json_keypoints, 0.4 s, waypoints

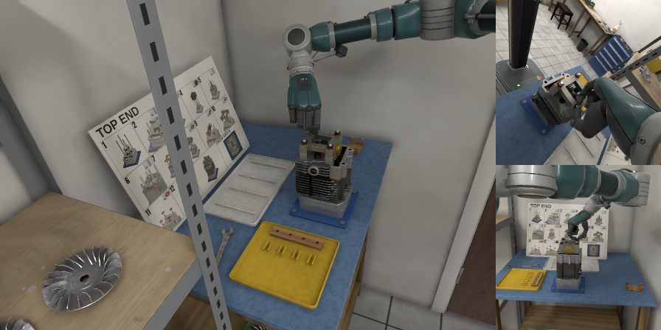R 535 -246 1003, -4 4 -100, -42 91 5, 2, tips 18 33 106, 20 57 108, 7 44 72, -10 40 64, -21 39 57. Base. Camera 307 493 1443, 41 -72 -57, -90 -43 -10
{"arm": {"points": [539.5, -251.1, 1122.5, 539.9, -256.0, 1002.1, 530.6, -236.0, 1003.3], "thumb": [17.9, 33.2, 106.2], "index": [19.8, 56.6, 108.1], "middle": [6.5, 43.8, 71.8], "ring": [-9.9, 40.2, 63.6], "little": [-20.9, 39.4, 57.3]}, "base": [0.0, 0.0, 0.000]}

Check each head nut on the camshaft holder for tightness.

{"arm": {"points": [537.8, -252.2, 1122.0, 537.0, -256.0, 1001.7, 531.4, -236.9, 1002.8], "thumb": [19.9, 54.2, 93.2], "index": [22.8, 36.6, 93.1], "middle": [6.3, 43.9, 67.2], "ring": [-9.8, 40.0, 59.0], "little": [-20.8, 39.1, 54.4]}, "base": [0.2, 0.1, 0.000]}
